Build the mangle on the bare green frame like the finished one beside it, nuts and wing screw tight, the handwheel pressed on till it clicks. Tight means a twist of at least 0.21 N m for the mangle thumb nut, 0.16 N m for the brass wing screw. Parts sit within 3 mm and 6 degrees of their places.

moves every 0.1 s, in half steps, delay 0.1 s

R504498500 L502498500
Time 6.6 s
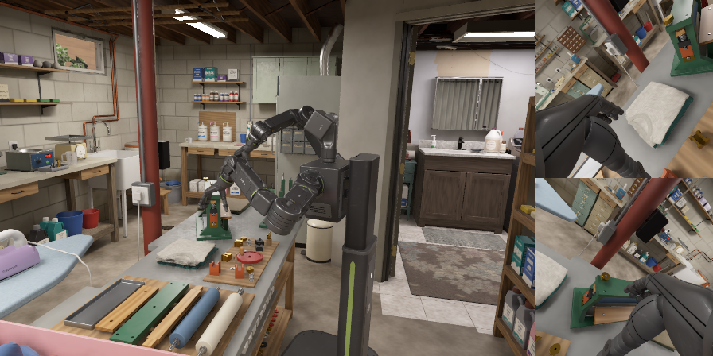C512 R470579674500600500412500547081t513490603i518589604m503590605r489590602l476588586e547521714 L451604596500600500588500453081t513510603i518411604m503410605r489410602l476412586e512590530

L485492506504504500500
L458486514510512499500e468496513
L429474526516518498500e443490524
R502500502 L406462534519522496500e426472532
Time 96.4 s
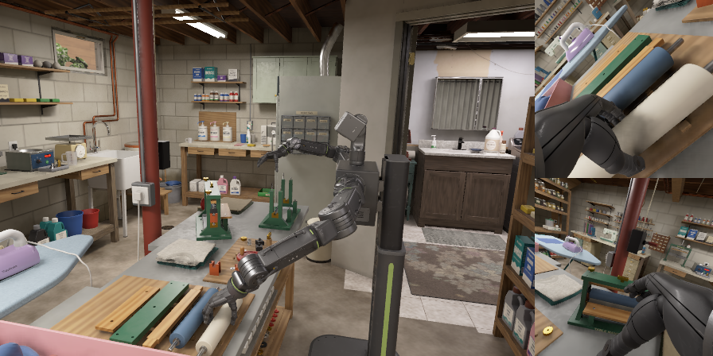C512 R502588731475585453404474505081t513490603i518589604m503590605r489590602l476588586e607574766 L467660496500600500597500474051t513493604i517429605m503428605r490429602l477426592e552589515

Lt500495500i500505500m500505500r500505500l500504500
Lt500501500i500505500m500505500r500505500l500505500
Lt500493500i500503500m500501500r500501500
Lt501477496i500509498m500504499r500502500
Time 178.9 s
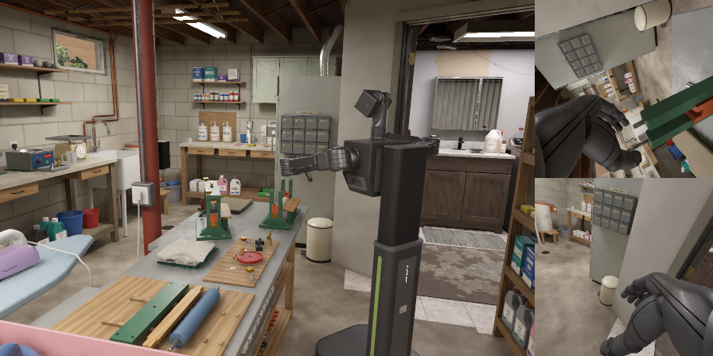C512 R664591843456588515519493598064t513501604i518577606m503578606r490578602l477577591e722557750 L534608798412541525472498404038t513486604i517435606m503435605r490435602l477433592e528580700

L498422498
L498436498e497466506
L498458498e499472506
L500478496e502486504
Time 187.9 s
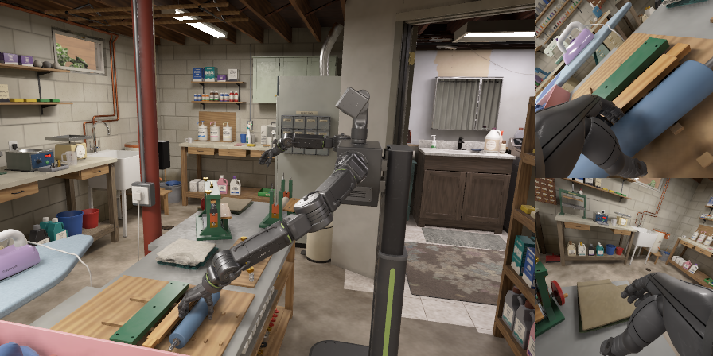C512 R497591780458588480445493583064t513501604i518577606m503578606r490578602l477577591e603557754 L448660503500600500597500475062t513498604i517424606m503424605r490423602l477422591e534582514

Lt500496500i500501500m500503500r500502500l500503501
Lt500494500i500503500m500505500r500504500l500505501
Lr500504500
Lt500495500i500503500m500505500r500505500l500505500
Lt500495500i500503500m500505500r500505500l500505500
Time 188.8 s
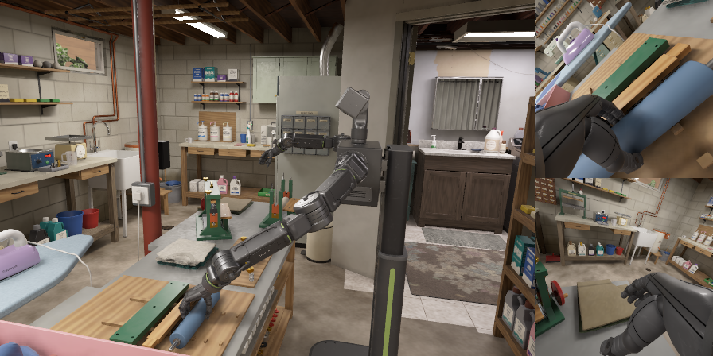C512 R497591780458588480445493583064t513501604i518577606m503578606r490578602l477577591e603557754 L448660503500600500597500475046t513489604i517430606m503431605r490432602l477434592e534583514

Li500504500r500499500l500499500
Li500505500r500499500
Li500505500
Lt500491499i500504499m500502499r500501500
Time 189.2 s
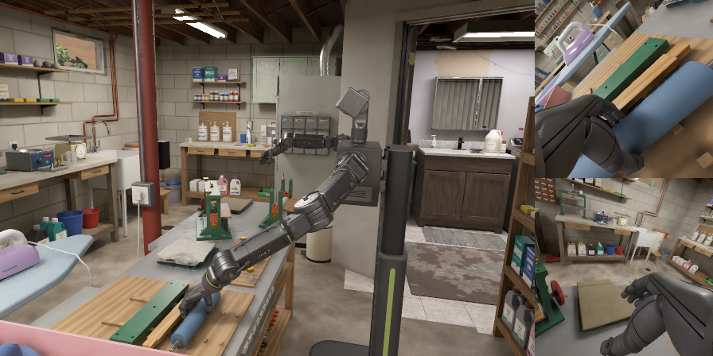C512 R497591780458588480445493583064t513501604i518577606m503578606r490578602l477577591e603557754 L448660503500600500597500475047t513491604i517434606m503431605r490431602l477434592e534583514

Lt501477496i500510498m500506499r500503500l500501500
Lt503464490i500517496m501510498r500505499
Lt503464489i500521495m501509498r500505499l500502500
L502496500t503463488i500523494m500511498r500506499
L502488500i499523494l500502500
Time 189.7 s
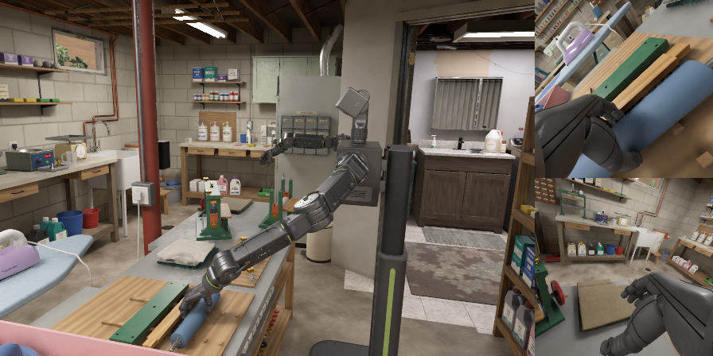C512 R497591780458588480445493583064t513501604i518577606m503578606r490578602l477577591e603557754 L448660503500600500597500475041t513487604i518434605m504433605r489432602l477434592e534583514

L502476500m500511498
L502458500t503463487l500502500
L504442500
L504430500
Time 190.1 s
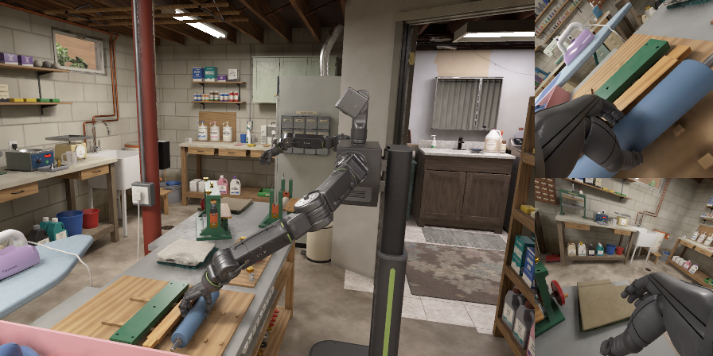C512 R496591779458588480445493583064t513501604i518577606m503578606r490578602l477577591e603557754 L448658503500600500597500475041t514488605i517434605m503434605r489434602l477435592e534581513

L504432502
L502448502
hold
L502484500
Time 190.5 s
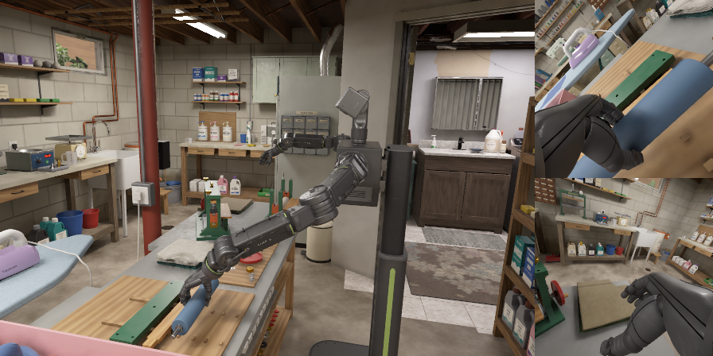C512 R497591779458588480445493583064t513501604i518577606m503578606r490578602l477577591e603557754 L448649503500600500597500475041t514487605i517434605m503434605r489434602l477436592e537575510

hold
hold
Lt501463487l500502500
hold
L504494502
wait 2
Lt500463487l500502500
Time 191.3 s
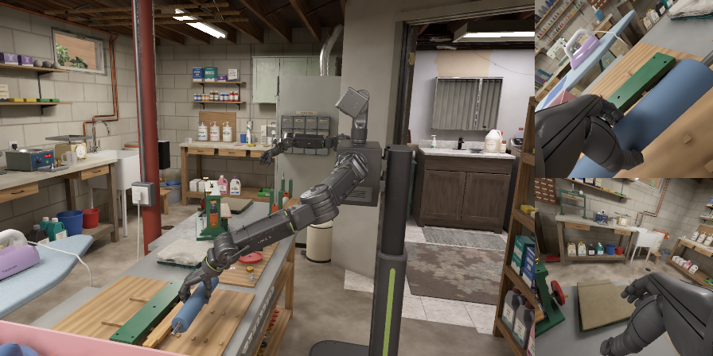C512 R497591779458588480445493583064t513501604i518577606m503578606r490578602l477577591e603557754 L448648503500600500597500475041t514487605i517434605m503434605r489434602l477436592e538575509

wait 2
L504470500
L504450500
L504436500
L504438502
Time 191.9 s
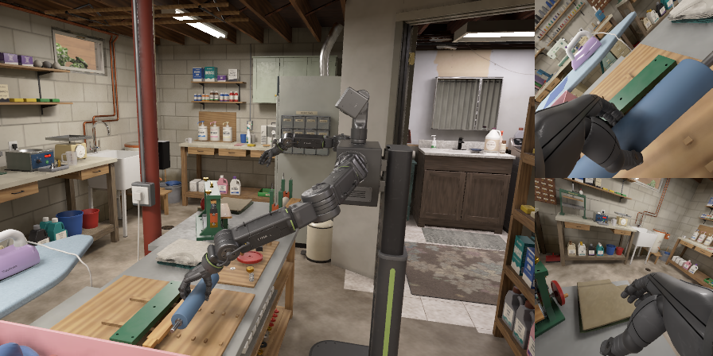C512 R496591779458588480445493583064t513501604i518577606m503578606r490578602l477577591e603557754 L448644503500600500597500475041t514487605i517434605m503434605r489434602l477436592e538573509

L504456502
L502472500
L502486502t499463487r501505500l501502500
hold
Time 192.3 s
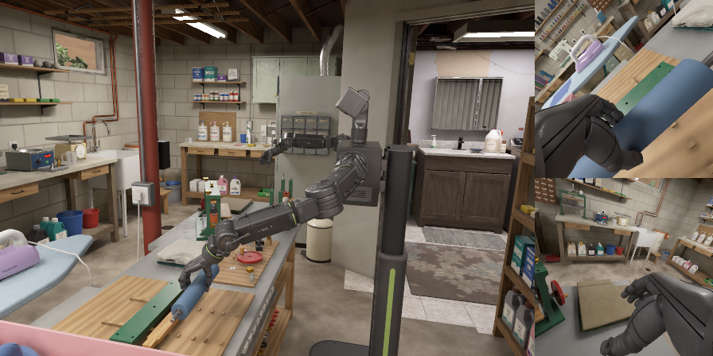C512 R497591779458588480445493583064t513501604i518577606m503578606r490578602l477577591e603557754 L449638503500600500597500475041t513487605i517434605m503434605r489434602l477436592e540571507

hold
hold
B500498500
B499493500
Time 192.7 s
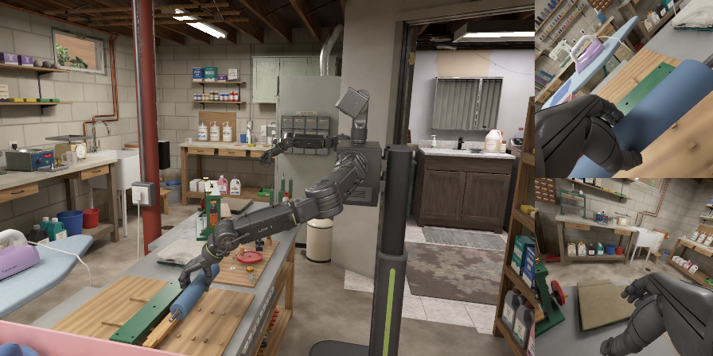C512 R497591779458588480445493583064t513501604i518577606m503578606r490578602l477577591e603557754 L448638504500600500597500475041t512487604i517434605m503434605r489433603l477436592e540570507

B498485500
B496476500
B495468500
B494460499
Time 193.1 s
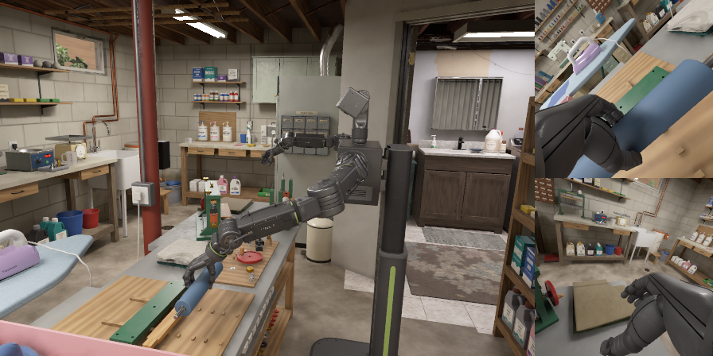C512 R499590784458589480445493583064t513501604i518577606m503578606r490578602l477577591e606557760 L451638508500600500597500475041t512487604i517434605m503434605r489433603l477436592e543570513

B493454499
B492449500
B492444500
B491439499
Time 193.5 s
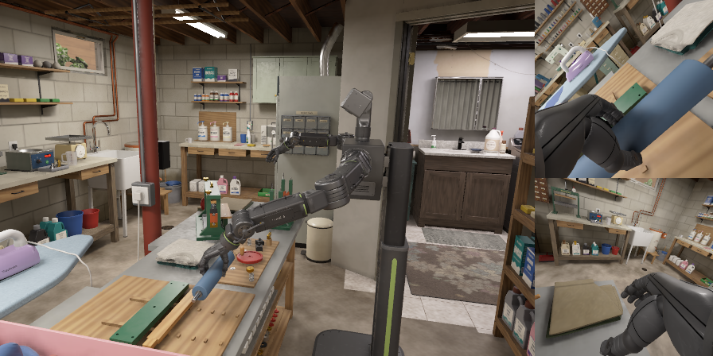C512 R508591806458588480445493583064t513501604i518577606m503578606r490578602l477577591e613557778 L460638530500600500597500475041t512487604i517434605m503434605r489433603l477436592e551570531

B491435499
B490433499
B490431499
B490430499
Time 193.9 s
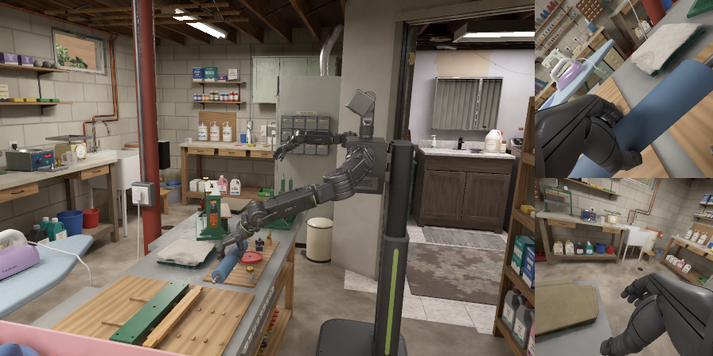C512 R520591834458588480445493583064t513501604i518577606m503578606r490578602l477577591e625557804 L471638558500600500597500475041t512487604i517434605m503434605r489433603l477436592e561570557

B490431500
B490433500
B490435499
B491438499
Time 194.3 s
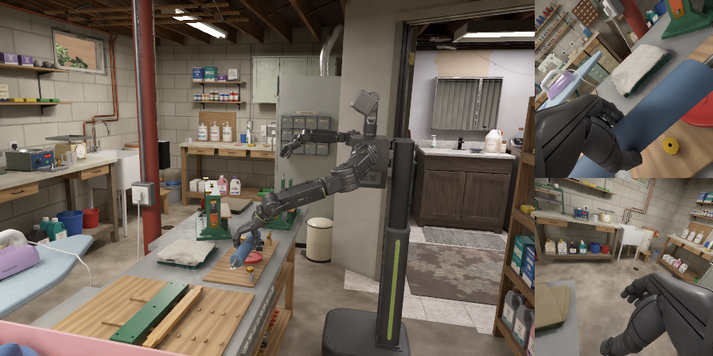C512 R532591862458588480445493583064t513501604i518577606m503578606r490578602l477577591e637557832 L482638586500600500597500475041t512487604i517434605m503434605r489433603l477436592e573570586

Lt501463487m501511497r501506499l499502500 B492443500
B492448500
B493453499
B494460499
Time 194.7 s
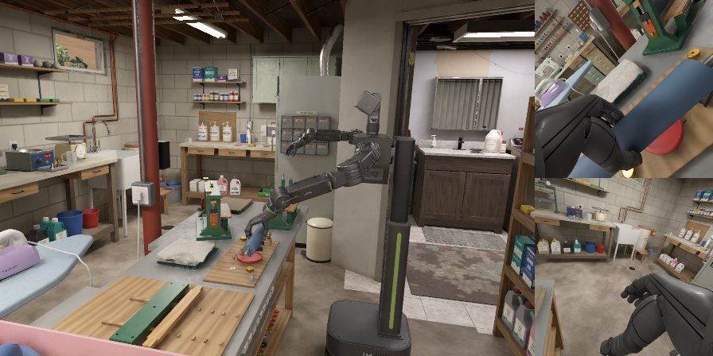C512 R542591885458588480445493584064t513501604i518577606m503578606r490578602l477577591e647557856 L492637609500600500597500474041t512487604i517434605m503434605r490433602l477436592e583570609

B495467500
B496475500
B498483500
B499491500
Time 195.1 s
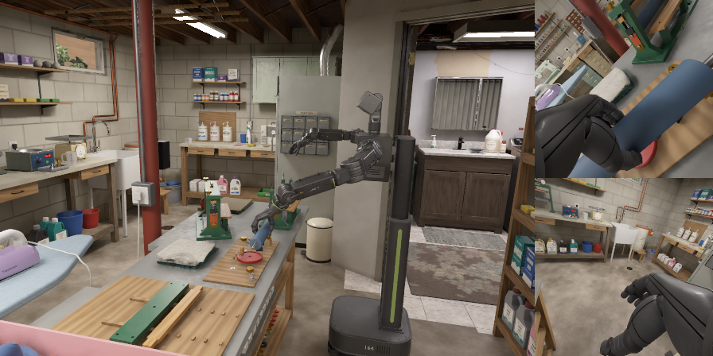C512 R547591897458588480446493584064t513501604i518577606m503578606r490578602l477577591e653557870 L497637621500600500597500474041t512488604i517434605m503434605r490433602l477436592e589570623

Li500522495l501503500
hold
hold
hold
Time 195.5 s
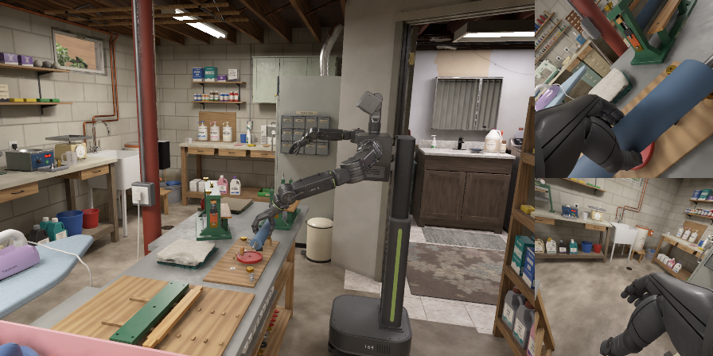C512 R548591898458588480446493584064t513501604i518577606m503578606r490578602l477577591e654557872 L497638623500600500597500474041t512488605i517434605m503434605r490433602l477436592e589570626

L504492502
hold
hold
hold
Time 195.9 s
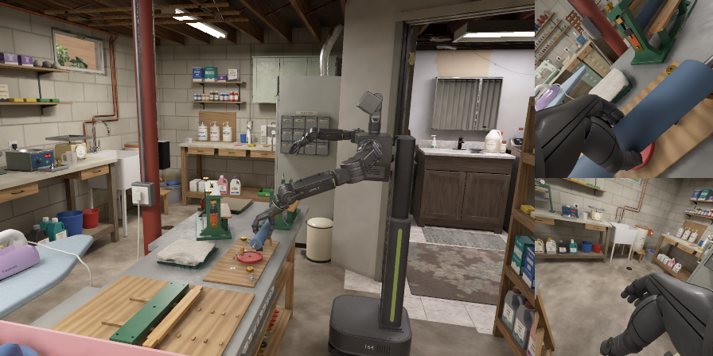C512 R548591898458588480446493584064t513501604i518577606m503578606r490578602l477577591e654557872 L498638623500600500597500474041t512488605i517434605m503434605r490433602l477436592e589570626

L503478526498502496500
L502458557499506492500
L502438591497510490500
L502424613497512488500
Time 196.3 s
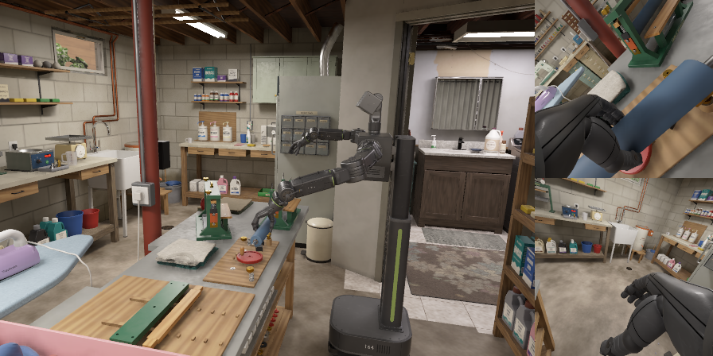C512 R548591898458588480446493584064t513501604i518577606m503578606r490578602l477577591e654557872 L498636626502600500596498473041t512488605i517434605m503434605r490433602l477436592e590570625

L504418627497514488500
L508416634497514488500
L511418638499514490500
L513420640499514490500
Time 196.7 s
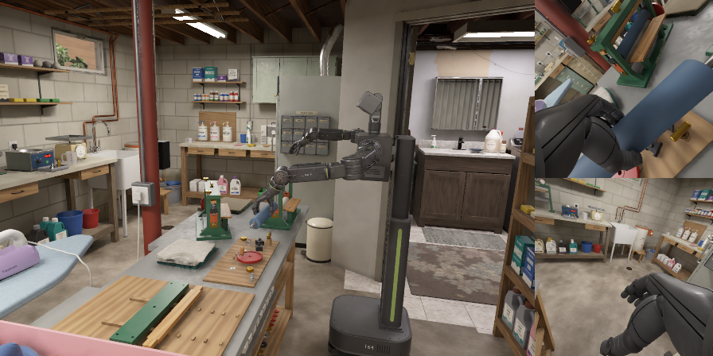C512 R548591898458588480446493584064t513501604i518577606m503578606r490578602l477577591e654557872 L498623648510600497593490465041t512488605i517434605m503434605r490433602l477436592e589568626

L517424643499512492500
L521426643499512494500
L524430645498512496500e455496529
L528434646500510496500e450498535
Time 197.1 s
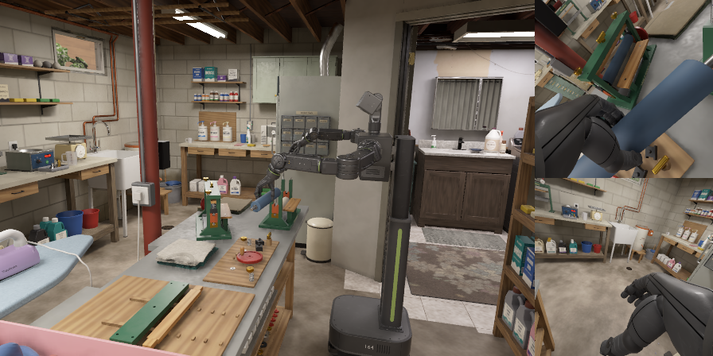C512 R548591898458588480446493584064t513501604i518577606m503578606r490578602l477577591e654557872 L501612670514599495590486459041t512488605i517434605m503434605r490433602l477436592e584567629

L532438646500510498500e448498539
L534442647500508500500e445494542
L538446647500508502500e442488548
L540450647500506504500e440464552
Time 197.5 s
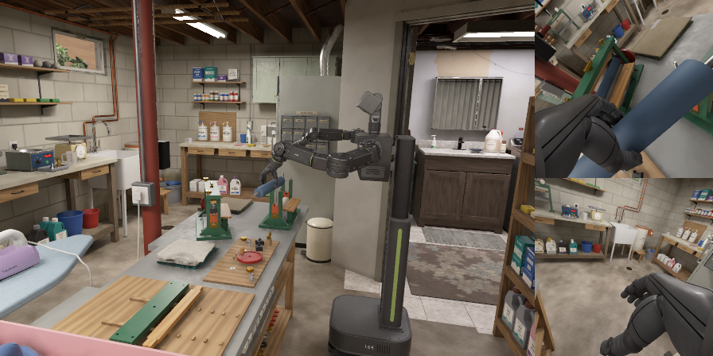C512 R548591898458588480446493584064t513501604i518577606m503578606r490578602l477577591e654557872 L505603694514599494588485455041t512488605i517434605m503434605r490433602l477436592e576567634

Re496496500 L544454648499506506500t502463487i500522495m500511497r500505499l500502500e444448556
L549458646501504506500e443434564
L552464647501502508500e446422571
L555470645501500508500e447418583
